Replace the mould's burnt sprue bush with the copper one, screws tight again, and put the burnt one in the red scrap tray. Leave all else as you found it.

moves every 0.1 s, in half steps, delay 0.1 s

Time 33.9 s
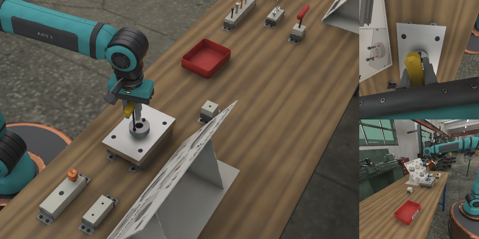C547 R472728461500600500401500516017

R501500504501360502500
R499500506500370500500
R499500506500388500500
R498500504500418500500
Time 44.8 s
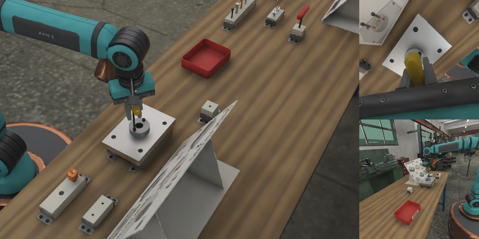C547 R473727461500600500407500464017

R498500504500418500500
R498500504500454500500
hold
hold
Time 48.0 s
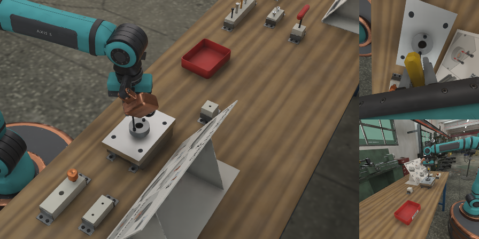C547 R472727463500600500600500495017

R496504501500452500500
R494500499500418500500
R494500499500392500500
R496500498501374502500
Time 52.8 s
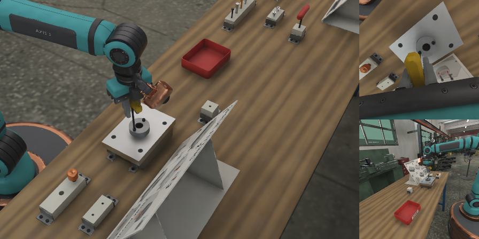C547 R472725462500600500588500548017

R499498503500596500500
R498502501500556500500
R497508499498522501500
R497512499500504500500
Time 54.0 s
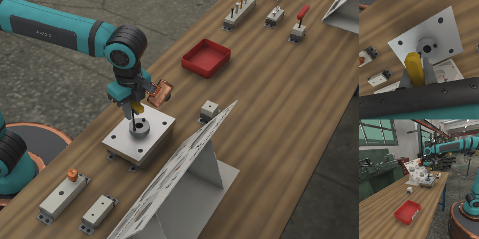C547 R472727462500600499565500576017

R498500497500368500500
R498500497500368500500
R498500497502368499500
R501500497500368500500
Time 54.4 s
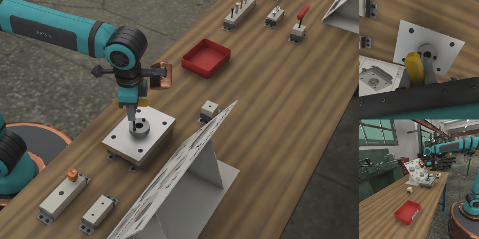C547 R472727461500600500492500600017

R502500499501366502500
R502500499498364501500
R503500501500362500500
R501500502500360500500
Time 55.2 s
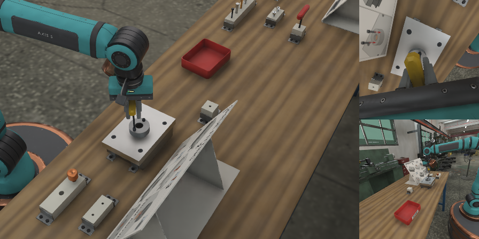C547 R473727461500600500401500484017

R501500504501370502500
R499500506501388502500
R498500504500418500500
R498500504500454500500
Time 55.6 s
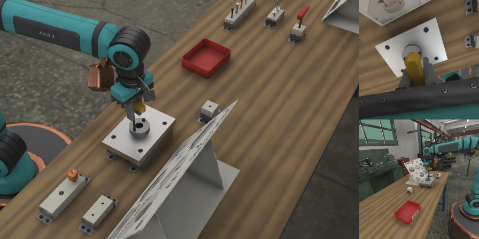C547 R473727461499600500433500425017

hold
hold
hold
R497490502502504499500
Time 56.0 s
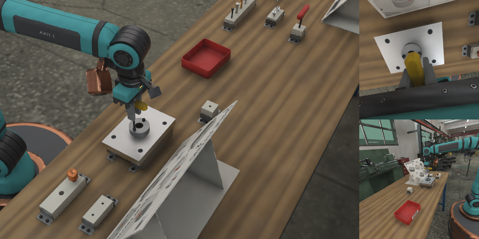C547 R473727462499600499449499414017

R497482502502514499500
R497480499502552499500
R496486498500594500500
R496494498500624500500
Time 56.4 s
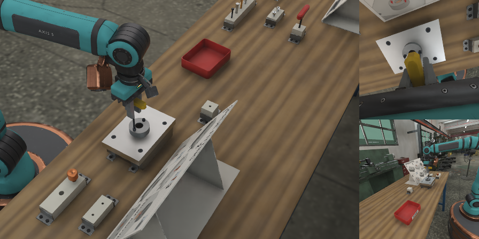C547 R473725462500600500435500424017

R496498498500634500500
R494498499502636499500
R494498499500636500500
R493498500500636500500
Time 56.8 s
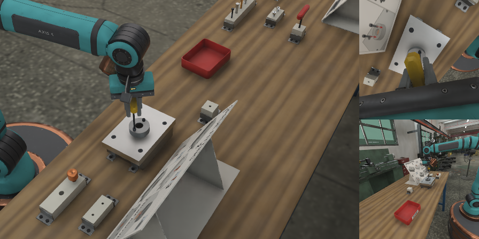C547 R473725461499600500400499494017

R493498500499636498500
R493498500499636498500
R494496502499636498500
R495496503500636500500
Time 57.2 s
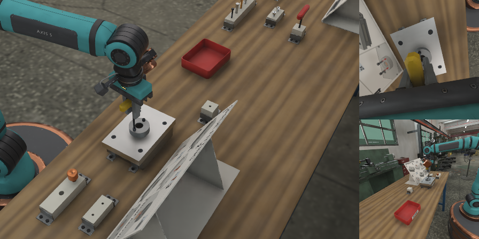C547 R472725461500600500428500570017

R495498503500636500500
R495498503499636498500
R495498503499636498500
R496496505499638498500
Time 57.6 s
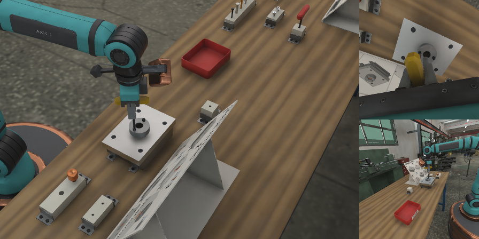C547 R472725461500600501492499600017

R498498504500638500500
R499498506500636500500
R501498504500636500500
R501498504498636501500
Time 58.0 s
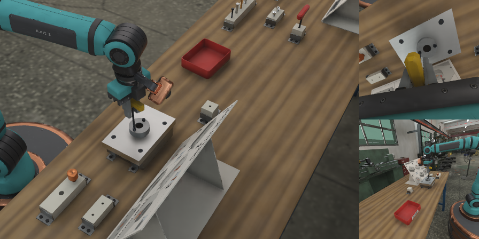C547 R472725462500600501576500565017

R499498503498630501500
R498500501498596501500
R498500501500556500500
R498506501500524500500
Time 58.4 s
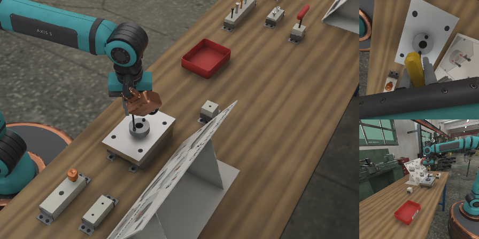C547 R472725463500600500600500501017

R498512501500504500500
R496510501500480500500
R496504501500454500500
R494500499500420500500
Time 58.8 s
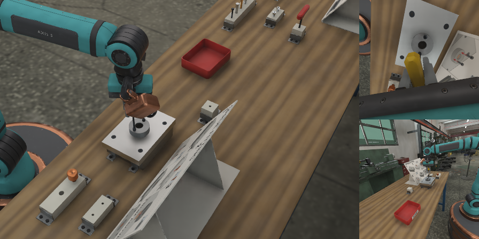C547 R472727463500600500600500501017

R494500499500394500500
R494500499500376500500
R495500496500370500500
R496500498500370500500
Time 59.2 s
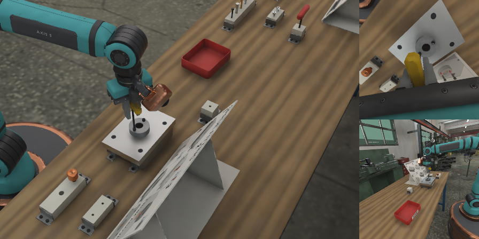C547 R472727462500600499580500560017

R498500497501370502500
R498500497500370500500
R498500497502368499500
R498500497502368499500
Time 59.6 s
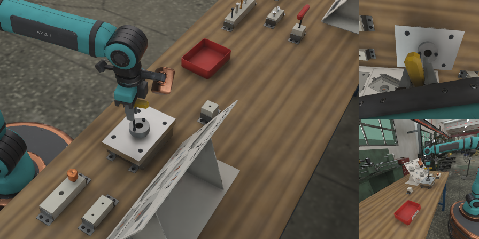C547 R472727462500600500525501597017

R501500497500368500500
R502500499500370500500
R502500499500370500500
R502500499500370500500
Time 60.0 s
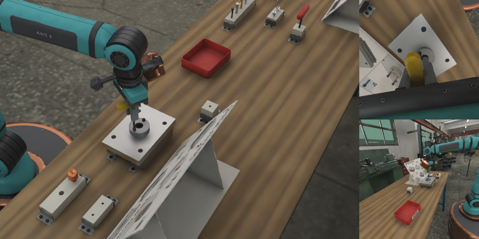C547 R472727461500600500440500580017

R501500502500368500500
R501500502500368500500
R501500502500372500500
R499500503500386500500
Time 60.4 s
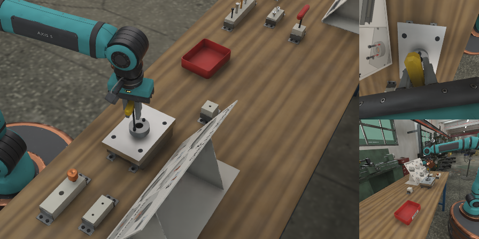C547 R472727461500600500401500514017

R499500503498406501500
R499500503498440501500
hold
hold
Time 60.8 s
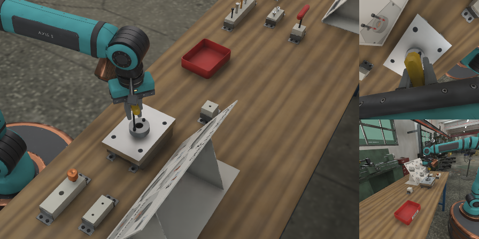C547 R473727461500600500407500464017

hold
hold
R497490502500502500500
R497482502500514500500
R496478501502550499500
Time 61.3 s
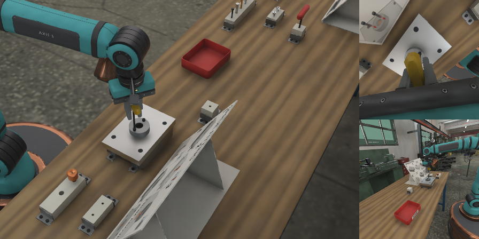C547 R473727461500600500407499463017

R494482499502588499500
R494486499502616499500
R496490501500626500500
R495490503500628500500
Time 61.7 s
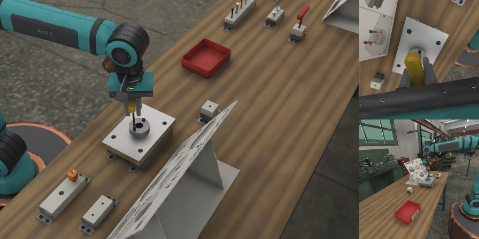C547 R473724461500600500400500505017

R497492507500628500500
R500492512499626498500
R504492517499626498500
R506494520499628498500
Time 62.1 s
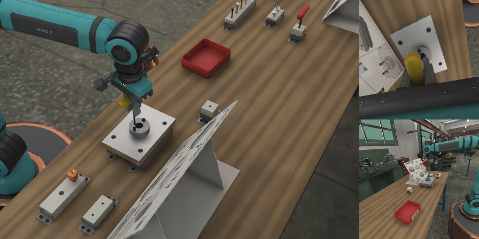C547 R473723462500600500432499574017

R507494522502628499500
R509494525502628499500
R510494527500628500500
R510494527500628500500
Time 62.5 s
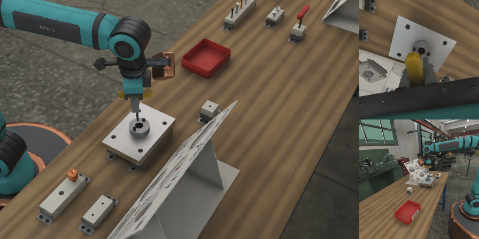C547 R474722466500600501503499600017

R509494525499628498500
R510494522499628498500
R509494521500628500500
R508494516500628500500
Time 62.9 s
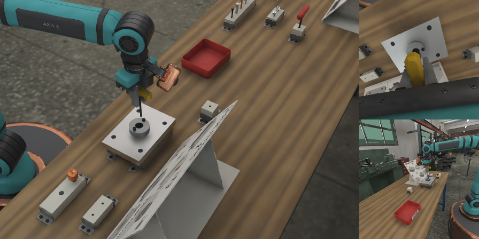C547 R476722470501600500573500569017

R506494513500628500500
R503494508500628500500
R501494504500628500500
R501494502500628500500
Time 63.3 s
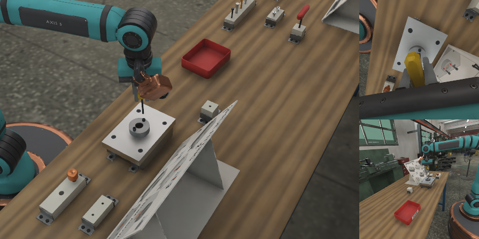C547 R478721472501600500600499498017

R501494502501626502500
R500494500501612502500
R500494500500590500500
R499494498500556500500
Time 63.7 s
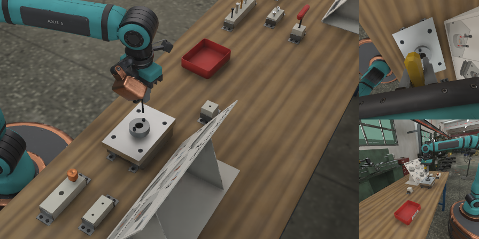C547 R479721472500600500571500430017

R498496501
R497498499500508500500
hold
hold
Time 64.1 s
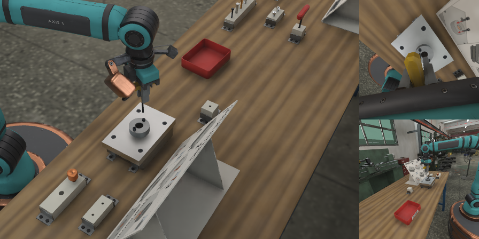C547 R479721472500600500552500414017

R498510501500504500500
R500524500500508500500
R500530500
R497524499
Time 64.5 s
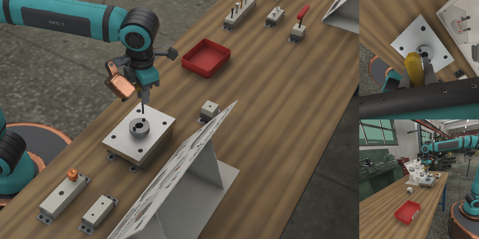C547 R479722472500600500550500413017

R496514501
R496510501
R497512499
R497512499500498500500
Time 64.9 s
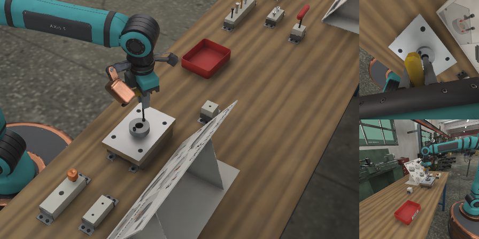C547 R479726472500600500549500413017

R498508501500478500500
R497502502500452500500
R495500503500418500500
R494500502500390500500
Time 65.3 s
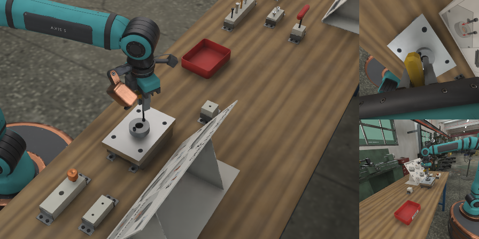C547 R479728472499600500558500419017

R494500502502374499500
R494500502502366499500
R494500502500366500500
R493500500499366498500
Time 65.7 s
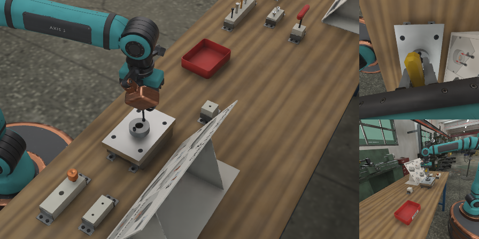C547 R478728472500600500594500466017

R494500499500366500500
R494500499502366499500
R496500498503366501500
R496500498502366499500
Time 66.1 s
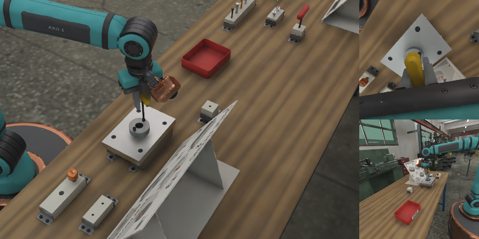C547 R478728472500600499584500554017

R496500498502366499500
R496500498500364500500
R498500497500364500500
R499500498501366502500
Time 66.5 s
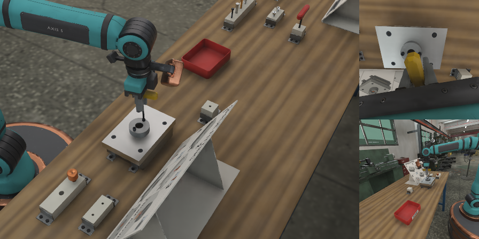C547 R477728472500600500519500598017

R499500498501366502500
R501500497501366502500
R501500497500366500500
R502500499501366502500
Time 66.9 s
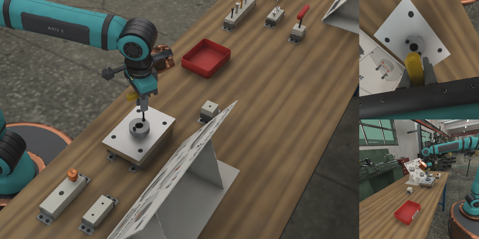C547 R478728471500600500450500587017

R500500500500366500500
R501500502501366502500
R501500502500366500500
R501500502501366502500
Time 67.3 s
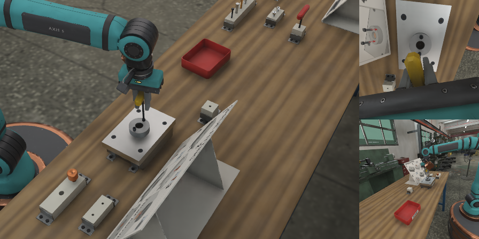C547 R478728471500600500401500514017

R501500502500364500500
R501500504500368500500
R501500504500382500500
R499500503500404500500
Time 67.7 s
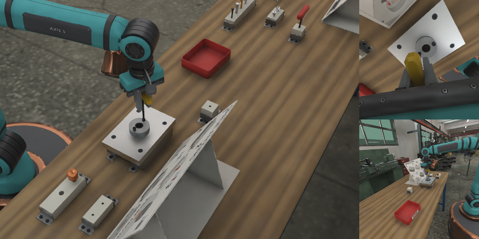C547 R479728471500600500422500438017

R499500503500440500500
R497500502500470500500
hold
hold
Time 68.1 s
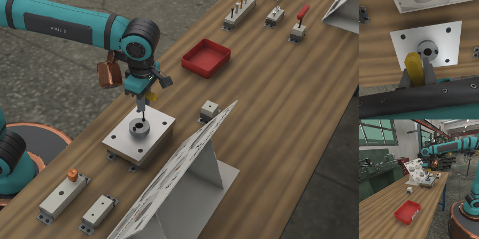C547 R479728471500600500456500410017

hold
R498490501500504500500
R498482501500516500500
R497480499500554500500
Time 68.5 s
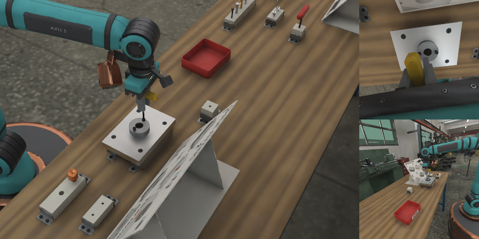C547 R479728471500600500457499410017

R494488499502594499500
R494494499502624499500
R494498499502634499500
R494498499500636500500
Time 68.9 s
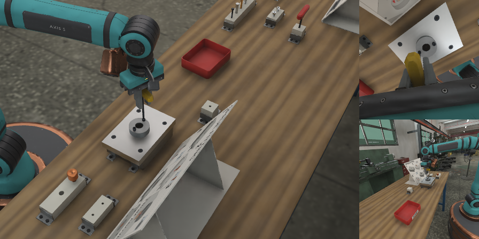C547 R479726471500600500415500447017

R494498499500636500500
R494498499500636500500
R493496500500636500500
R493498500500636500500
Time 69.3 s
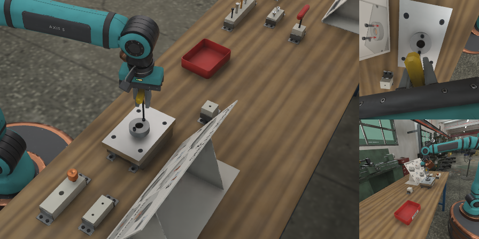C547 R478726471499600500404499527017

R494498502499636498500
R495498503499636498500
R495496503499636498500
R495496503500636500500
